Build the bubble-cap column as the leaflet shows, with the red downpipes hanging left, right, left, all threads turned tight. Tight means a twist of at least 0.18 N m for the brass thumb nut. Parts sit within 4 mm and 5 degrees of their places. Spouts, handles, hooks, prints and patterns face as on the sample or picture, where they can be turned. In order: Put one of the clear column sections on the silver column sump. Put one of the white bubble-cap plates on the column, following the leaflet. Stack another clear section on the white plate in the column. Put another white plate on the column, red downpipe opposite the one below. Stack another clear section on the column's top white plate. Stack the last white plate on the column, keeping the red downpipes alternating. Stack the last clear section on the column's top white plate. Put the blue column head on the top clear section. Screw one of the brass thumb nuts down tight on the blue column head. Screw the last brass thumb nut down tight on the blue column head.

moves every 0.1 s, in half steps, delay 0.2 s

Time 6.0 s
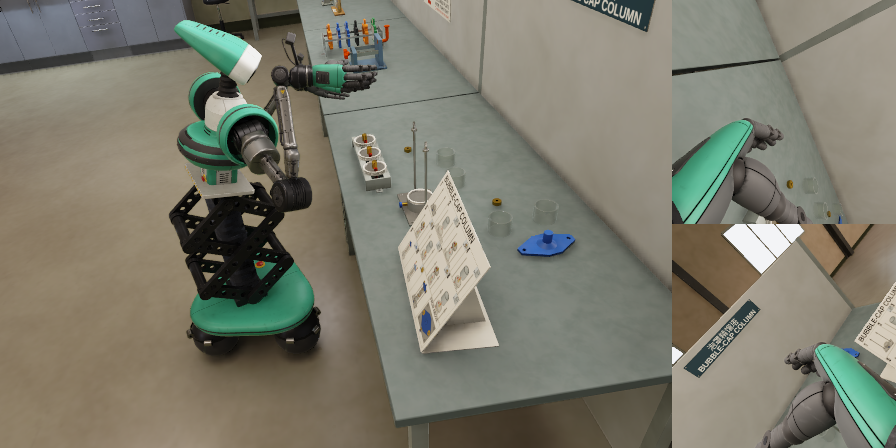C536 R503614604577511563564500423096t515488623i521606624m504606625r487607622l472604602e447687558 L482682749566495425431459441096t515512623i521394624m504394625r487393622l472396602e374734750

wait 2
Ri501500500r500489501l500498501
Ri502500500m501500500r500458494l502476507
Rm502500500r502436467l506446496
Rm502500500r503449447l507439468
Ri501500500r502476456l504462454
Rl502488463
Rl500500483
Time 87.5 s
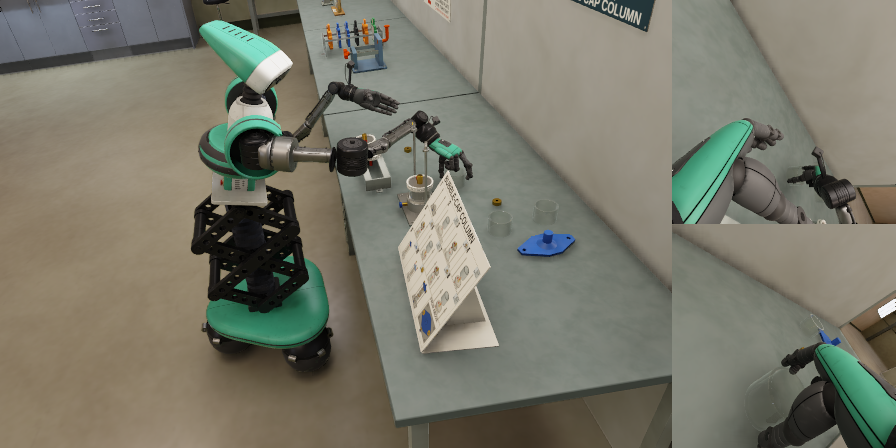C536 R578724622511597480581479445086t515497625i524601626m507597625r490540566l479539559e493676584 L525682700542495410417459463096t515512623i521394624m504394625r487393622l472396602e421734731

Rt500501500i500500499m500498500
R500498500t500506500i500495500m500492500
Rt500510500i500489500m500488500
Ri500488500m500488500
Rt500509500i500489500m500489500
Rt500498500i500495500m500499500
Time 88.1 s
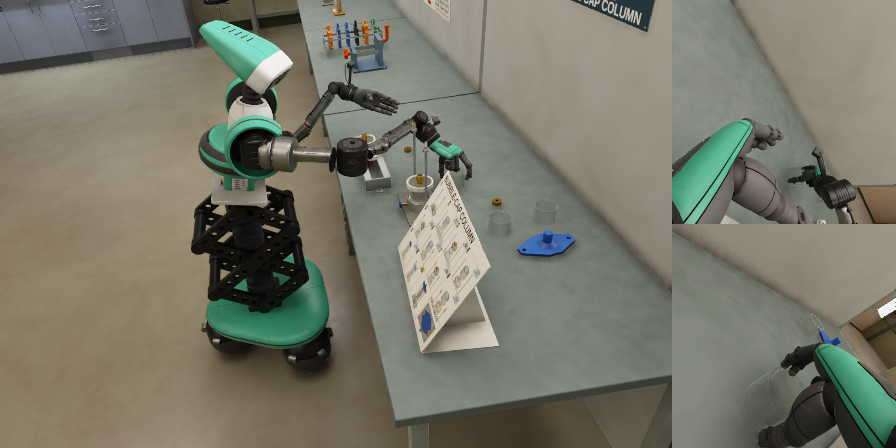C536 R578724622511597480581479445071t515504625i523592626m506588625r490540566l479539559e493676584 L525682700542495410417459463096t515512623i521394624m504394625r487393622l472396602e421734731

Rt500507500i500501500m500497499r500500499
Rt500517499i500498500m500494498r500500497l500500497
Rt501524498i499494500m500490498l501500497
Rt500520499i499492500r500500497
R500492500t500521498i499489500m500485498r500500497l501501498
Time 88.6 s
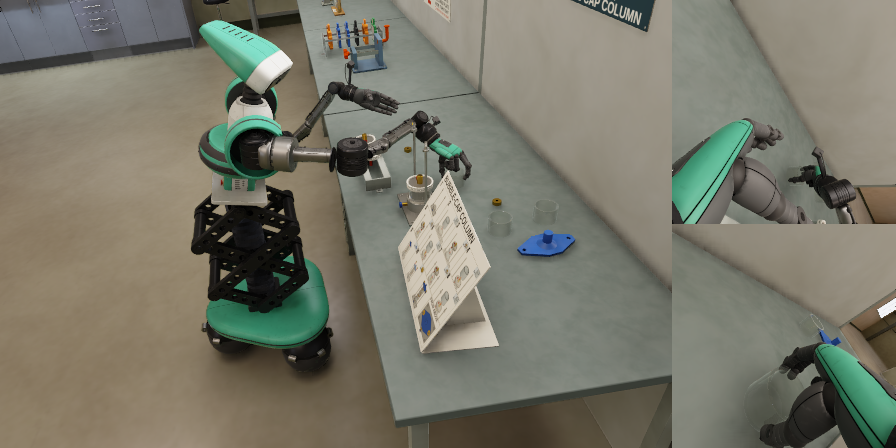C536 R578724622511597480581479445065t515507625i524587626m506587625r490540564l479539558e493676584 L525682700542495410417459463096t515512623i521394624m504394625r487393622l472396602e421734731

R498478500t500521498l501500498
R492456502500496500500r500500497l500500498
R485438506499486502500t501523498r500500497l500500498
R477420506499476502500
R470402503497466505500r500501498l500501498e489456447
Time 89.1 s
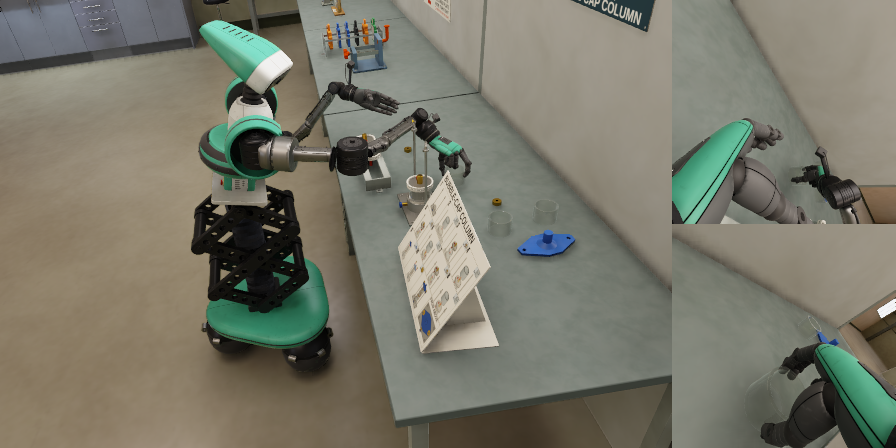C536 R578718622512597480582479446064t515507625i523585626m506585625r490540560l479539554e492673582 L525682700542495410417459463096t515512623i521394624m504394625r487393622l472396602e421734731

R469394493497462505500e485452440
R479394481497460505500e481456441
R488404462497460505500t500523498r500501499l500501499e473466435
R497414441497458503500
R494434427497458503500
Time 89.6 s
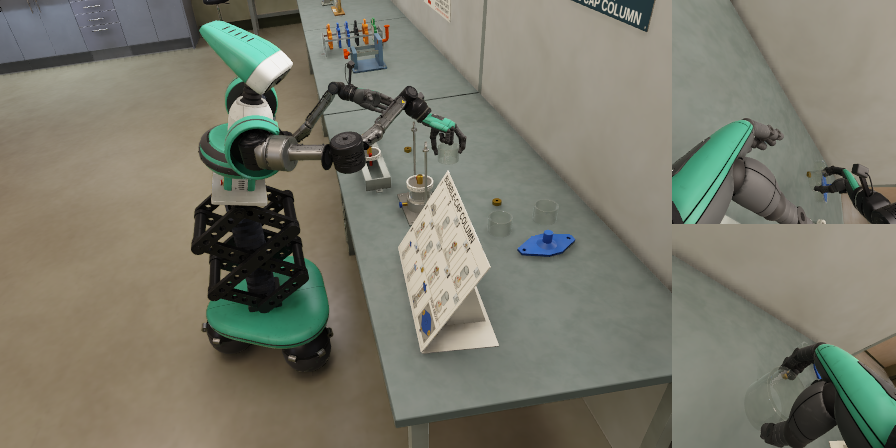C536 R572694621514597481595481474064t516507625i523585626m506585625r490541558l479541552e488663568 L525682700542495409417459463096t515512623i521394624m504394625r487393622l472396602e421734731

R485454423499458502500r499501499l500501499
R471472427502458500500
R456486433502458500500
R444500440504458499500
R433508449504458501500
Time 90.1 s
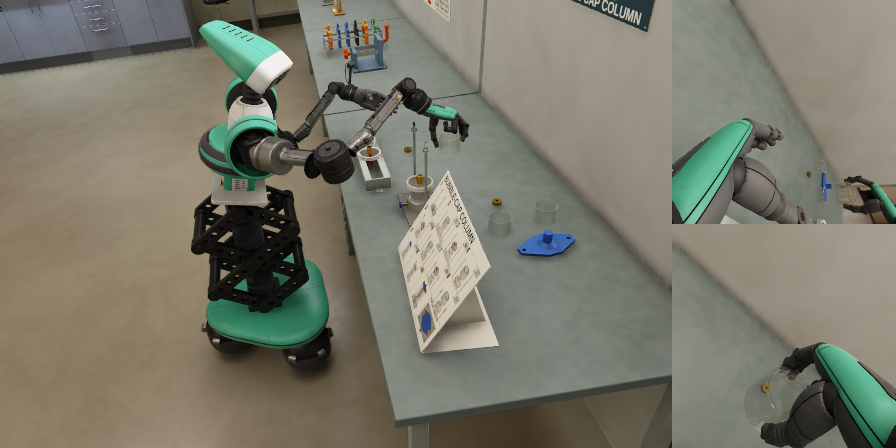C536 R568681603520597486598482510064t515507625i523585626m506585625r490542556l478542551e475663547 L525682700542495409417459463096t515512623i521394624m504394625r487393622l472396602e421734731

R425518455506460500500
R418528463506462500500
R425530472506468500500
R442524482506476500500
R465516490505486503500
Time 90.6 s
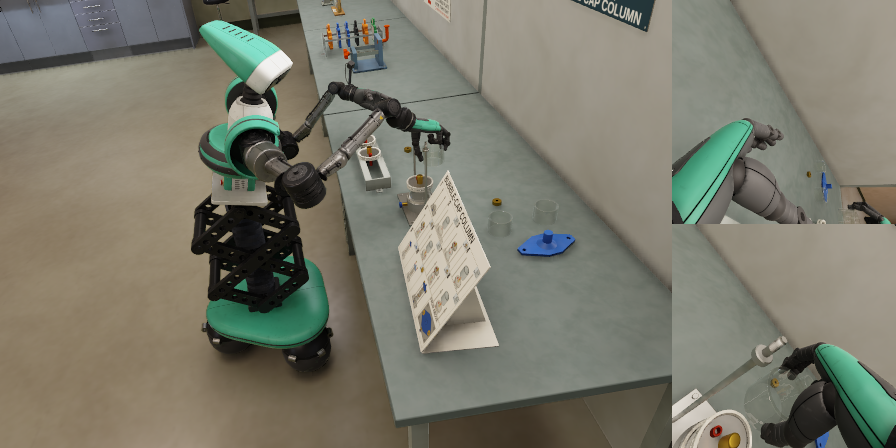C536 R550685592524597497588480542064t515506625i523585626m506585625r490542556l478542551e454667529 L525682700542495409417459463096t515512623i521394624m504394625r487393622l472396602e421734731

R485510498
R496504501500498502500
hold
hold
hold
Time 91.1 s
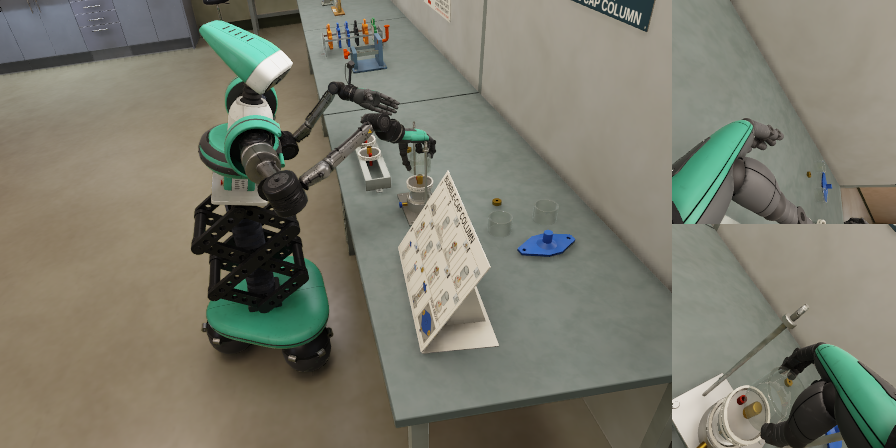C536 R544688590524597501584479550064t515507625i523585626m506585625r490542556l478542551e448667527 L525682700542495410417459463096t515512623i521394624m504394625r487393622l472396602e421734731

R500498500
R500506500
R502520500502500501500
R501534498503500503500
R503542497
R501540498
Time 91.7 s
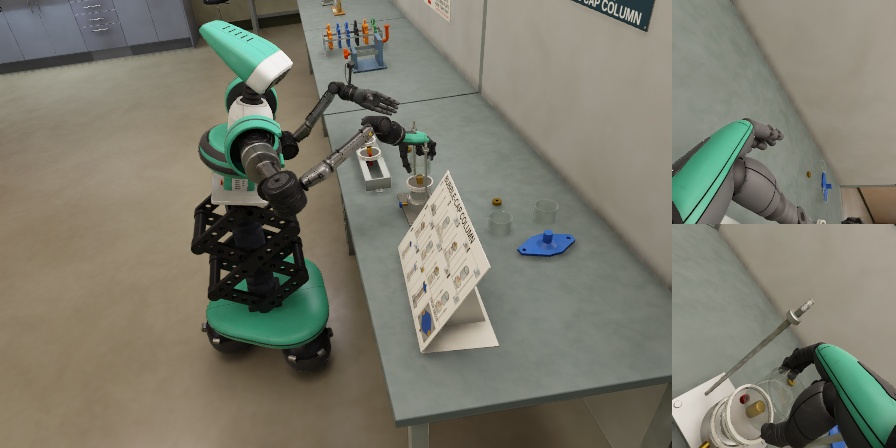C536 R544692590522597503585479549064t515507625i523585626m506585625r490542556l478542551e448667527 L525682700542495410417459463096t515512623i521394624m504394625r487393622l472396602e421734731

R500530500
R498520500
R499514502
R500510500
R500504500
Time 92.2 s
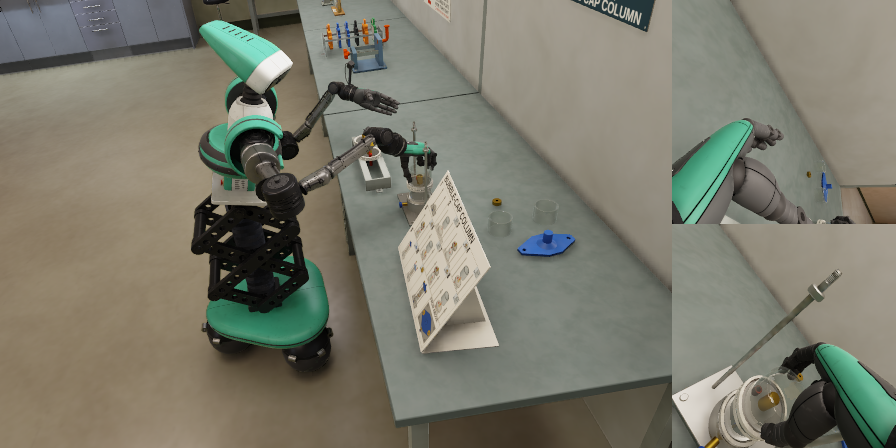C536 R544699590522598503585480549064t515507625i523585626m506585625r490542556l478542551e447668526 L525682700542495410417459463096t515512623i521394624m504394625r487393622l472396602e421734731

hold
hold
Rt501517499i500493500m500490499r500501500 L495486514510504499500
Rt500506500i500498500m500497500 L490472527522510498500
Rt500499500i500501500m500501500r500499500 L487458540532514498500
R500498500t500499500i500501500m500501500r500499500 L488454544537514499500
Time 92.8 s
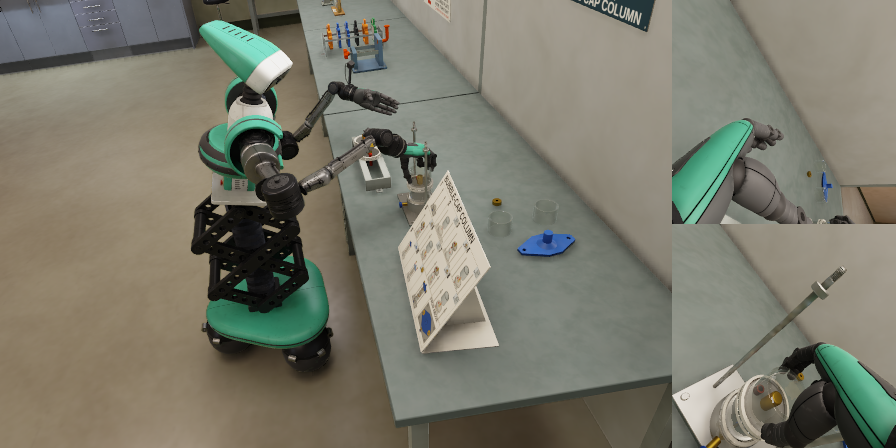C536 R544699590522598503585480549064t515506625i524585626m506586625r490542556l478542551e447668526 L524681701541499409416460463096t515512623i521394624m504394625r487393622l472396602e423731735

R500484500t500498500i500502500m500502500 L487452545539514498500
R498470500t500498500i500502500m500502500 L488454542541514498500
R493462498t500495500i500506500m500506500r500500501l500499501 L489454540541512498500
R483466496500500502500t500490500i500511500m500511500r500499504l501497503 L491456537540512496500
R455466495497500503500t500488499i500514499m500514500l501498505 L492458535540510496500
